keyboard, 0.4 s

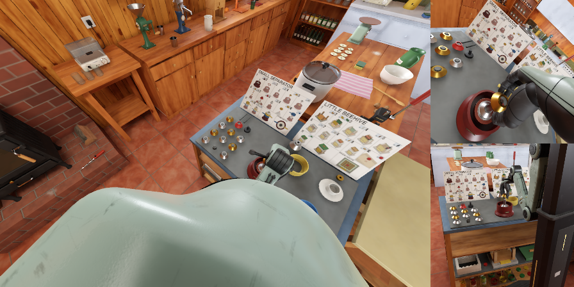R 275 674 307, 0 100 -2, 60 1 80, 51, tips 19 21 149, 31 91 150, 8 91 149, -13 51 67. Base. Camera 852, 0 85 52, 100 0 0

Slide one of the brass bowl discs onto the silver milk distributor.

> f57 w1 x14
